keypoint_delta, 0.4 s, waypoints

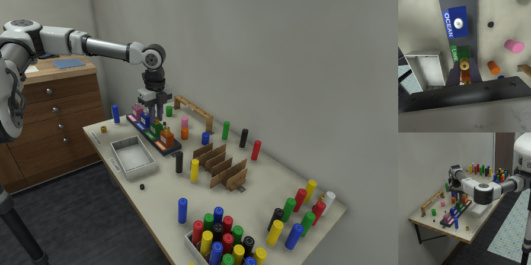R -128 432 710, -1 100 0, 70 1 71, 20. Base. Camera 521, 4 56 83, 100 -7 0

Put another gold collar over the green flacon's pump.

R500501500492500493508500508 B500500500
